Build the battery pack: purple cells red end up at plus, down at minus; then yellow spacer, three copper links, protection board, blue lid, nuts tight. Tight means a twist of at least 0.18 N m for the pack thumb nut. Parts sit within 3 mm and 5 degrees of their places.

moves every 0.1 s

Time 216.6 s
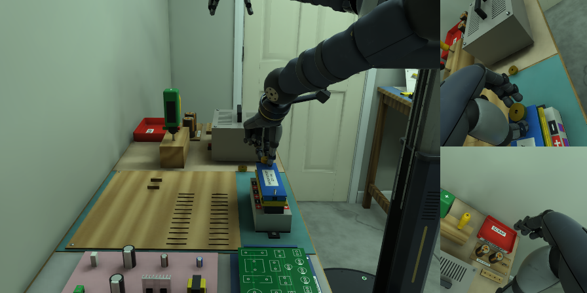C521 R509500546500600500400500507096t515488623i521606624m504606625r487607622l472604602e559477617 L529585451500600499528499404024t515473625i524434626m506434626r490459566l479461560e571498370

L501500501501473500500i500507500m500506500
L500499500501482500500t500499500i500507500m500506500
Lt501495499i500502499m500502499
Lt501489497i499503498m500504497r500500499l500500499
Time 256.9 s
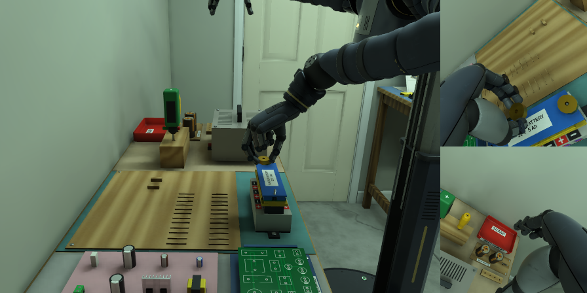C521 R509500546500600500400500507096t515488623i521606624m504606625r487607622l472604602e559478617 L526578433500600501600500503019t515470624i523436625m506436625r490457556l478458551e584505366

L507502452499483500500
L507505456499485499500
L506506463500487499500
L504506474500490500500
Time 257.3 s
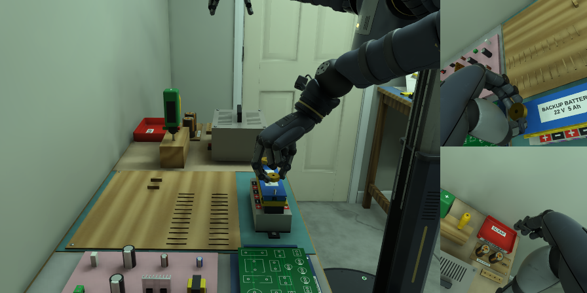C521 R509500546500600500400500507096t515488623i521606624m504606625r487607622l472604602e559478617 L528580415500600501597500525019t515470624i523436625m506436625r490457556l478458551e594495362

L502505484499494500500
hold
L500500499
L500500501500500500500
hold
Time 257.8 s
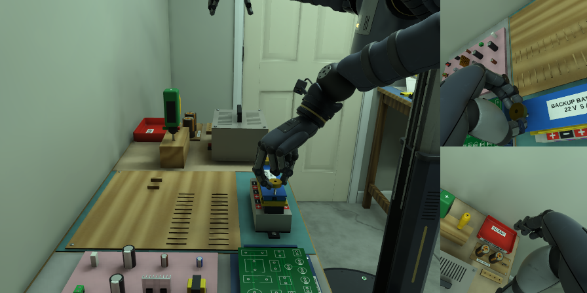C521 R509500546500600500400500507096t515488623i521606624m504606625r487607622l472604602e559478617 L529581412500600500596500528019t515470624i523436625m506436625r490457556l478458551e595494362

Lt500486496i500505499m500508497
L501500501499500500500t500484495i500506499m499509497
L501500501497500500500
L501501501
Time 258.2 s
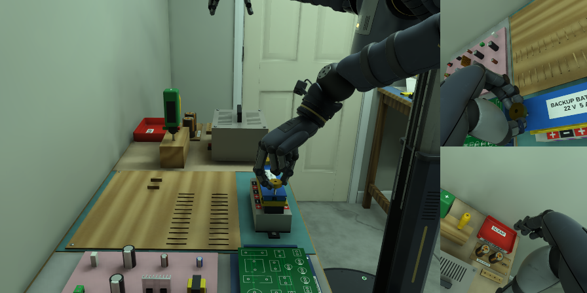C521 R509500546500600500400500507096t515488623i521606624m504606625r487607622l472604602e559477617 L529581413500600497596501528018t515469624i524436625m505436625r490457556l478458551e595495362

L500502501m500509496
L500504500
L500505500
L500505500
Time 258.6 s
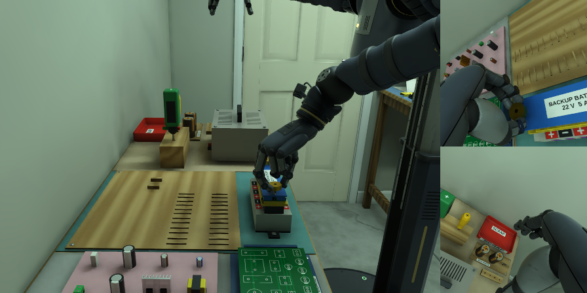C521 R509500546500600500400500507096t515488623i521606624m504606625r487607622l472604602e559477617 L529583413500600497596501528018t515469624i524436625m506436625r490457556l478458551e594496363

L500505500
L500504500
L500502500500501500500
L500500500502506500500
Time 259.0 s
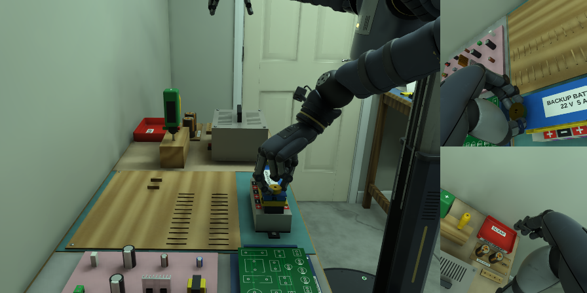C521 R509500546500600500400500507096t515488623i521606624m504606625r487607622l472604602e559477617 L529584413500600498596500527018t515469624i524437625m506436625r490457556l478458551e594497363

L500500499503513500500
L500501499503527500500
L501501500501539500500
L501500500500537500500
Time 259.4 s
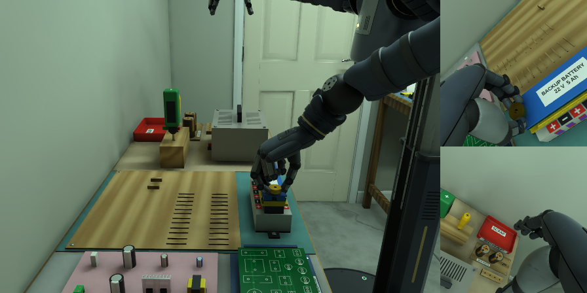C521 R509500546500600500400500507096t515488623i521606624m504606625r487607622l472604602e559477617 L529584412500600500599500484018t515469624i524436625m506436625r490457556l478458551e599490362

L500500500500527500500
L500500500501520500500t501485496i498506498
L500500500501517500500
L501501501500517500500
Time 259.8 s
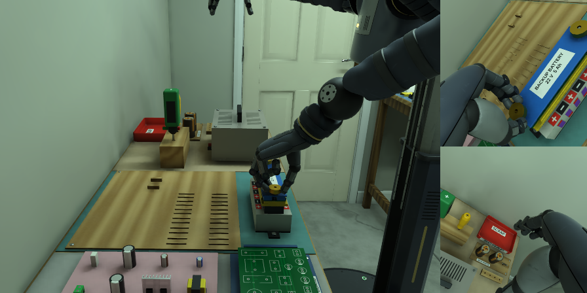C521 R509500546500600500400500507096t515488623i521606624m504606625r487607622l472604602e559478617 L529584412500600501589500455018t515469624i523436625m506436625r490457556l478458551e600488362

L501501501499517500500
L500501500500517500500
L500500500500518500500
L500500500500518500500
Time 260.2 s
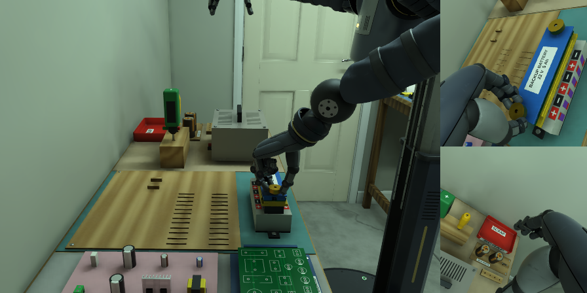C521 R509500546500600500400500507096t515488623i521606624m504606625r487607622l472604602e559478617 L529584412500600500575500434018t516469624i523436625m506436625r490457556l478458551e599488362

L500501500500518500500
L500500501500518500500
L500500501500518500500
L500501501500521500500
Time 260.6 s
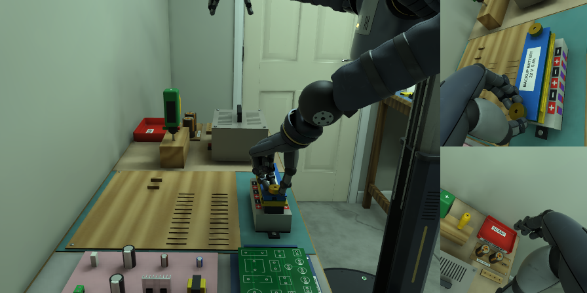C521 R509500545500600500400500507096t515488623i521606624m504606625r487607622l472604602e559478617 L529585412500600500555500417018t516470624i523436625m506436625r490457556l478458551e598491362

L501500501500534500500
L500500501500547500500
L500500501501554500500t499484495
L500500501500555500500
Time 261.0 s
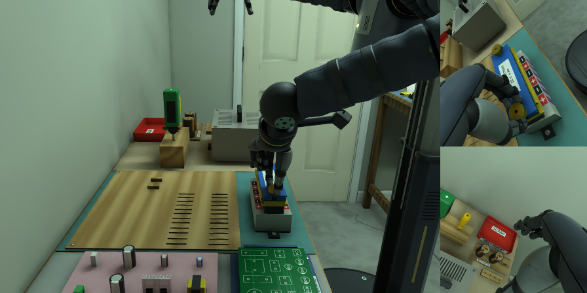C521 R509500545500600500400500507096t515488623i521606624m504606625r487607622l472604602e559478617 L529584412500600500500500400018t516470625i523437625m506437625r490457556l478458551e590500364

L501500501500555500500e465527514
L501500501499555500500
L501500501499556500500
L501500501499556500500
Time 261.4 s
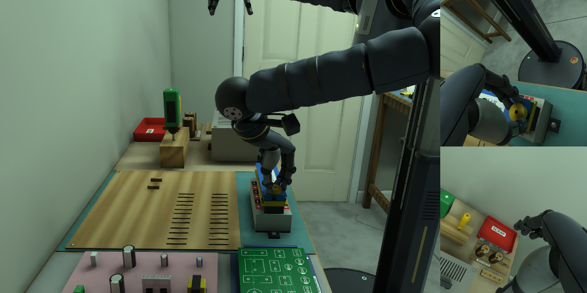C521 R508500545500600500400500507096t515488623i521606624m504606625r487607622l472604602e559477617 L529584412500600501420500440018t515470625i523437625m506437624r490457556l478458551e576511370

L501500501499555500500
L501500501499555500500
L501500501498556500500e478502513
L501500501498552500500e480491509
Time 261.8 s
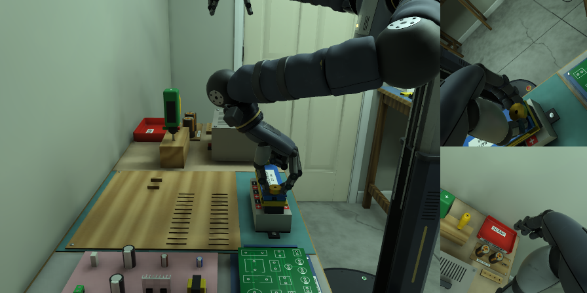C521 R508500545500600500400500507096t515488623i521606624m504606625r487607622l472604602e559478617 L529585412500600500401500517018t516470625i523437625m506437624r490457556l478458551e565515377

L501500501499533500500
hold
hold
hold
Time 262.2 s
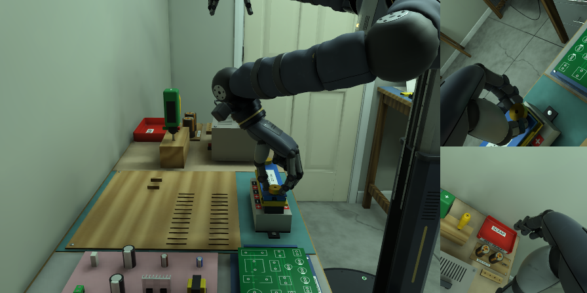C521 R509500545500600500400500507096t515488623i521606624m504606625r487607622l472604602e559477617 L528584412500600500406500535018t516470625i523437625m506437624r490457556l478458551e562513378

L501500501499506501500t498487496i500504499m500505498e496493500
L501500501499507501500t499496499i500501500m500502500
L501500500500486500500t500501500i500499500m500499500e500494498
L502500500500461500500t500502500i499498500m500498500
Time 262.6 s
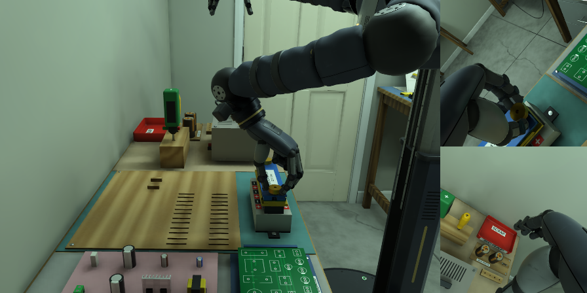C521 R509500546500600500400500507096t515488623i521606624m504606625r487607622l472604602e559478617 L529584413501600500403501525021t516472625i524435625m506436625r490457556l478458551e561511378

L501501500500448501500t500503500i499497500m500497500
L501501499500446501500t501504500i500496500m500495500
L500500498500446500500t500504500r500502504l500502504
L500500498500446500500t500503499m500497500l500501503
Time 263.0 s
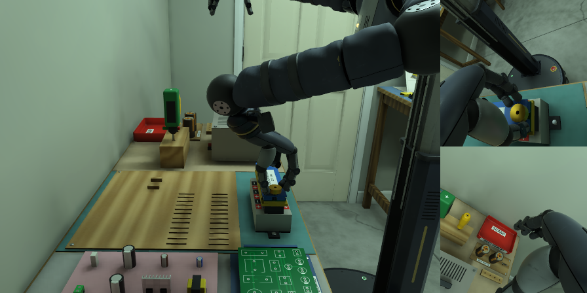C521 R509500546500600500400500507096t515488623i521606624m504606625r487607622l472604602e559477617 L529584413501600500414501448030t516477625i523431625m506431625r490458558l478459553e569510373

L500500499499445500500t499501499i500499500m501498500r500502507l501502506
L500500500499445500500i500499500r500500504l500500503
L500500499500446501500t500499500r500500504l500500503
L501500499500446501500l500500502
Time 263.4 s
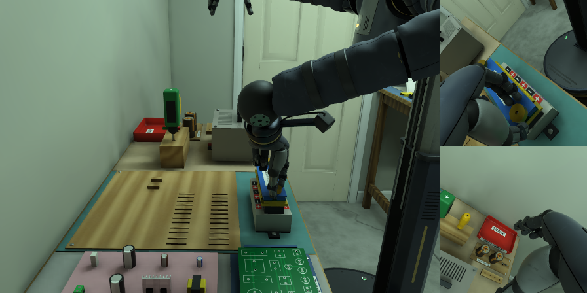C521 R509500546500600500400500507096t515488623i521606624m504606625r487607622l472604602e559477617 L529585413501600500478500403032t515477624i523430625m507430625r490459563l478460557e583504366

L501500499500446501500r500500502
L500500499500448501500r500500502
L500499500500456501500l501500501
L501500500500465501500r500501501
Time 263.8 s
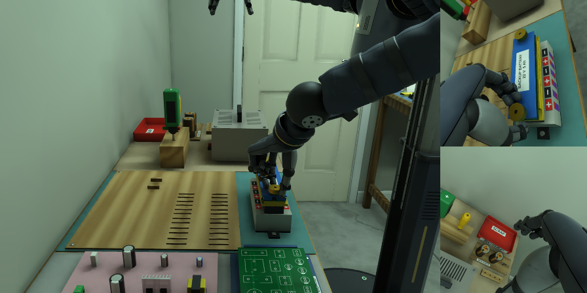C521 R509500546500600500400500507096t515488623i521606624m504606625r487607622l472604602e559477617 L529585413501600500546500411031t515476624i523430625m507430625r490459565l478460559e595494362

L501500500500470501500l501501501
L500500500500473500500t500496500i500504500m500504500
L500500500500478500500
L500499501500481500500t500496500i500504500m500504500
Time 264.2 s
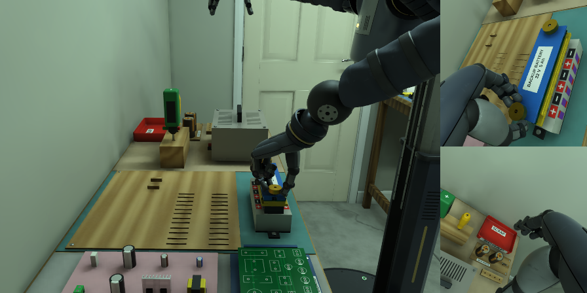C521 R509500546500600500400500507096t515488623i521606624m504606625r487607622l472604602e559477617 L529585412501600500575500434025t515473624i523434625m507433625r490460566l479461559e599489362

L501500501500482500500t500497500i500504500m500504500
L501500500500482500500t500497500i500504500m500504500
L500500500500482500500t500496500i500505500m500499500
L499500499500484500500t500496500i500499500
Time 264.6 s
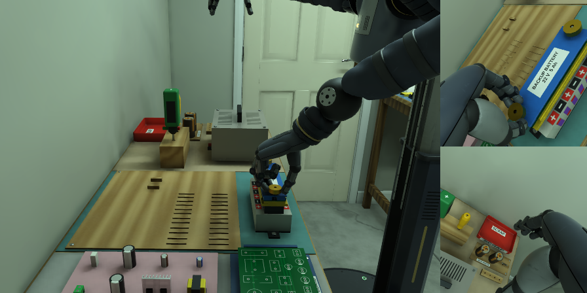C521 R509500546500600500400500507096t515488623i521606624m504606625r487607622l472604602e559477617 L529585413501600501589500455021t515471624i524437626m507434625r490460566l479461559e600488362

L499499499500490501500t500497499i500502499m500503499
Lt501492498i499504499m499506499r500500497l500500498
Lt501493498l501500497
L500500500t501492498i499505499r500500497
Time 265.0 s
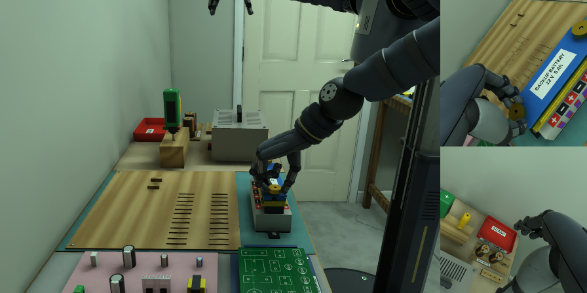C521 R509500546500600500400500507096t515488623i521606624m504606625r487607622l472604602e559477617 L529585413500600501592501460019t515471624i524437626m506435625r490460563l479461557e600488362

Lt501490497i499505498r500500497l501499497
Lt501491497i499504498r500500497
L500500499500502499500l500500498
L500500500500509499500r500499497l500500498
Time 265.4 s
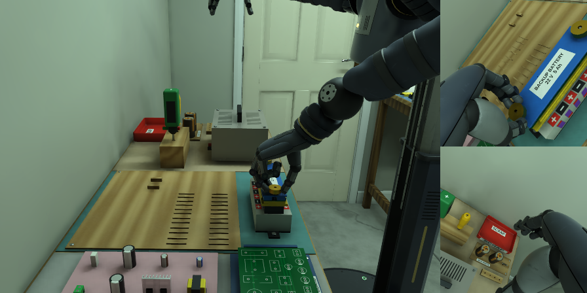C521 R509500546500600500400500507096t515488623i521606624m504606625r487607622l472604602e559477617 L529585413501600501591500458019t516470624i523437625m506435625r490460560l479460554e600488362

L500500500500515500500t500491498i500505499l500500498
L500500499500517500500m500504498r500499497l500499498
L500500500500518500500t499492498l500499498
L500500500500518500500r500499498
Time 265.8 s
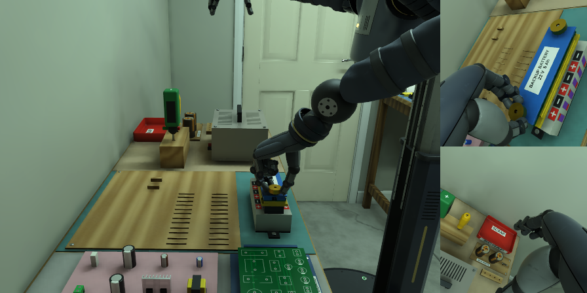C521 R509500546500600500400500507096t515488623i521606624m504606625r487607622l472604602e559477617 L529585413501600500577500436019t516470624i524437625m506436625r490459557l478459552e600488362

L500500500500519500500l500499499
L500500500500523500500i499504499r500499499l500499499
L500500500500526500500t498491498i499505499r499499499
L500500500500527501500r499498499
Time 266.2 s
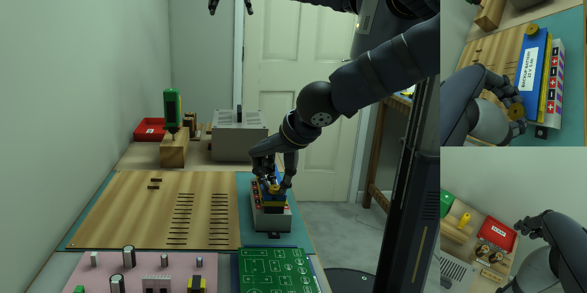C521 R509500546500600500400500507096t515488623i521606624m504606625r487607622l472604602e559477617 L529585412501600500551500414019t516470624i524437625m506436625r490458556l478458551e597491362

L500499500500531501500
L500500501500541500500t499490497i499505498r500499500
L500500501500549500500t499491498
L500500501500552500500i499504499
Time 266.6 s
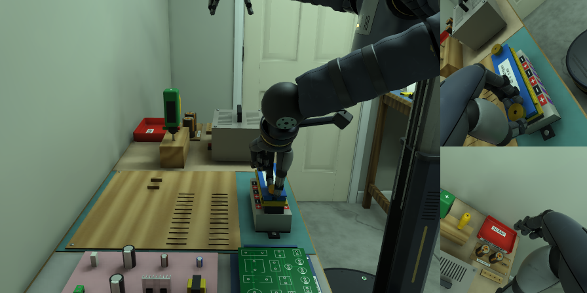C521 R509500545500600500400500507096t515488623i521606624m504606625r487607622l472604602e559477617 L529585412500600500491500400019t515471624i524438625m506436625r490457556l478458551e590500364

L499500501500553500500t500489497e466526513
L500499501500552499500t500487496i499505499m501505499
L500499501499552500500
L500500502499552500500m500505498e468513517
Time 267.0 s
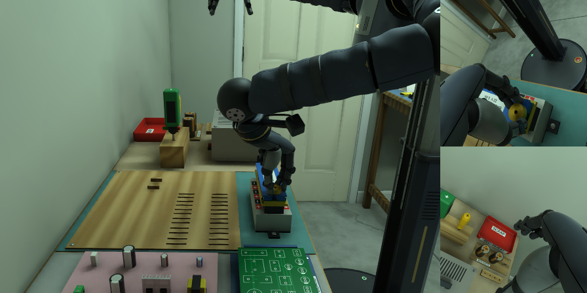C521 R508500545500600500400500507096t515488623i521606624m504606625r487607622l472604602e559478617 L529585412500600501424500435019t515471624i523438625m507436625r490457556l478458551e576510370

L500500502499553500500
L501500502499553500500t499486496
L501500502499552500500
L501500502499552500500e482501511
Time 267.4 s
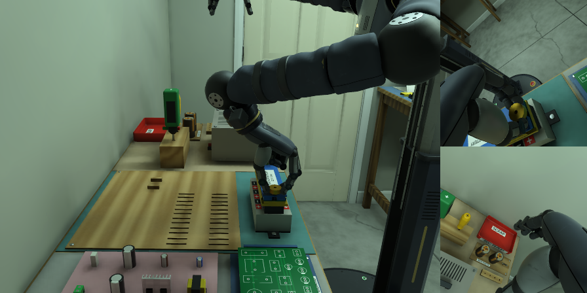C521 R508500545500600500400500507096t515488623i521606624m504606625r487607622l472604602e559477617 L529585412500600500400500506018t516471624i523438625m506436625r490457556l478458551e566513376

L501500502499545500500t499493498i500503499m500502499
L501500502499531500500t500499500i500501500m500501500e491494504
L502500501500507501500t500502500i500499500m500499500e495490500
L501500501500476501500t499503500i500497500m500497500
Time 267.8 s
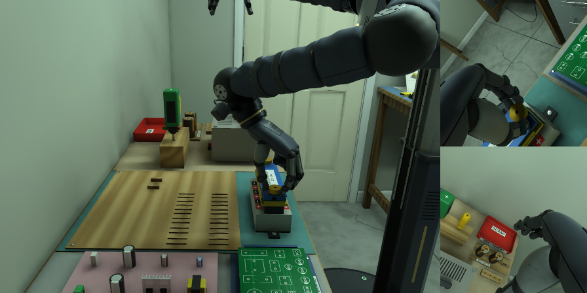C521 R509500546500600500400500507096t515488623i521606624m504606625r487607622l472604602e559477617 L529585413500600500406500534022t517473625i524437626m506436625r490457556l478458551e561511378

L501500500499455500500t499503500i499496500m500496500
L501500500500448500500t499504500i499494500m500495500r500501502l500501501
L500500499500447500500i500495500r500502503l500502504e521493486
L500500499500446500500t499502500r500502507l501503504
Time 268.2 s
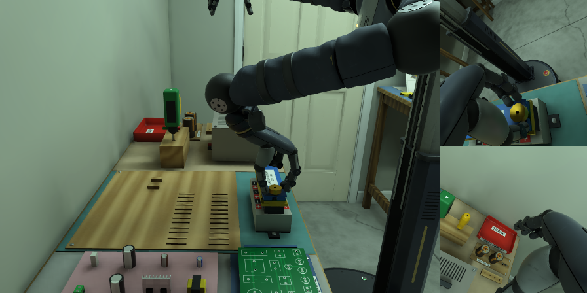C521 R509500546500600500400500507096t515488623i521606624m504606625r487607622l472604602e559478617 L529585413501600500409501459031t516477624i523430626m506431625r490458558l478460553e567510374

L500500500500446501500r500500505l501501505
L501500500500447501500r500501503
L501500499500447501500r500500502l501500503
L500500499500446500500r500500502l500500502
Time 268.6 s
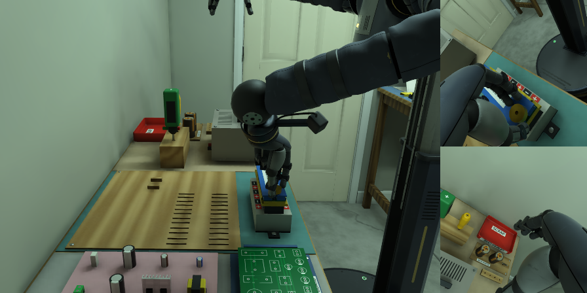C521 R509500546500600500400500507096t515488623i521606624m504606625r487607622l472604602e559478617 L529585413501600500466500406032t515477624i524430626m506430625r490459563l479461557e581505367

L500500499500446500500r500500502l500500502
L501500500500447501500r500500502l500500502
L501500500500452501500
L501500500500461501500r500501501
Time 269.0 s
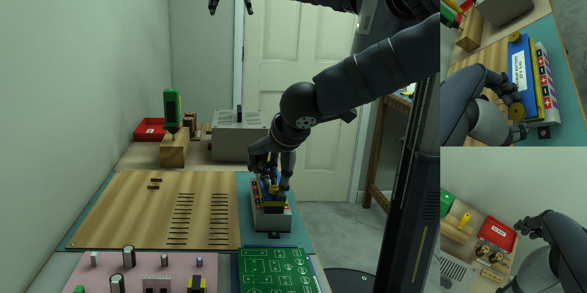C521 R509500546500600500400500507096t515488623i521606624m504606625r487607622l472604602e559477617 L529585412501600500538500408032t515477624i524430626m506430625r490459565l478461560e594495362

L501500501500467501500
L501500501500470501500t500497500i500503500m500502501
L500500501500475501500t500494500i500505500m500504501
L500500500500480500500i500505500m500505500
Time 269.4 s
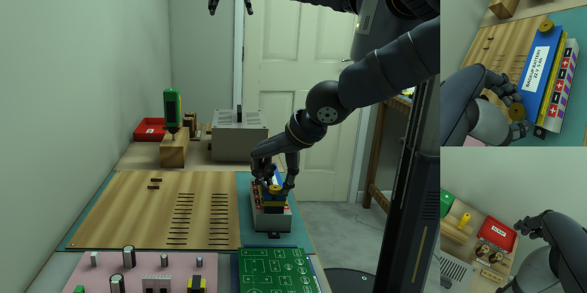C521 R509500546500600500400500507096t515488623i521606624m504606625r487607622l472604602e559477617 L529585412500600500572500430026t515473625i524433626m506433626r490460566l478461560e599490362

L501500500500482500500t500495500i500506500m500506500
L500500500500482500500t500495500i500506500m500506500
L500500501500482500500t500499500i500501500m500501500
L500500500500482500500t501493498i499502499m500503498r500500499l501500499
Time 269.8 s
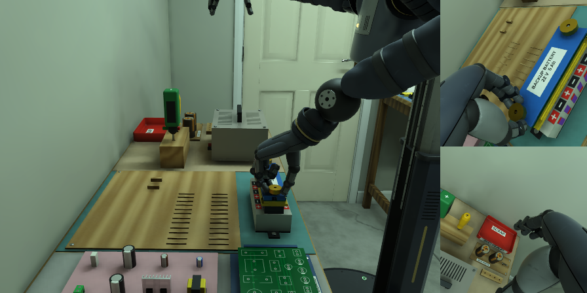C521 R509500546500600500400500507096t515488623i521606624m504606625r487607622l472604602e559477617 L529585413500600500587500451022t514472625i524436626m506435626r490460566l478461560e600488362

L500500500500487500500t503487496i499504498m500505497r500500497l501500497
Lt503485496i499506498m500508497
Lt502490498i499504499m500506498r500500497l501500497
Lt502491498r500500497l501500497
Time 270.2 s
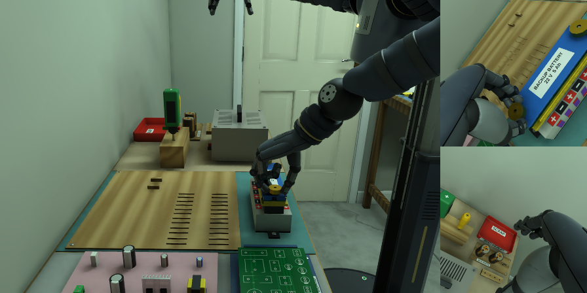C521 R509500546500600500400500507096t515488623i521606624m504606625r487607622l472604602e559477617 L529585413500600500591500459020t515471624i523436625m507435626r490460562l479461556e600489362

hold
Lr500500497l500500498
Li500504499r500499497l500500498
L499499501
Lr500499498l500499498
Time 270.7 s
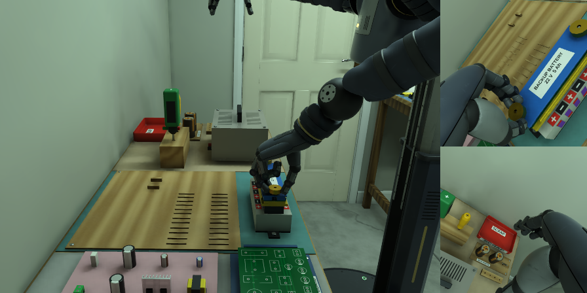C521 R509500546500600500400500507096t515488623i521606624m504606625r487607622l472604602e559477617 L529585413500600500591500459020t515471625i524436625m507436626r490460559l479461553e600489362

hold
Lt502489497r500499498
Lt502487496i499505498m499506497l500499499
L500499501500503500500t502485495r499499499
L500499500500510500500r499499499l500499499
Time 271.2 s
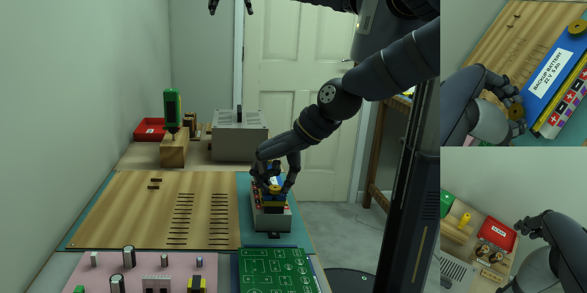C521 R509500545500600500400500507096t515488623i521606624m504606625r487607622l472604602e559477617 L529585413500600500589500455019t515471624i524437625m506436625r490458556l478459551e600489362

L500499500500515500500t502487496i499504499
L499499500500517500500t501491497i499503499m500504498r500499499
L499499501500518500500t500491498i499504499
L500499501500518500500t500489497i500505499r500499500
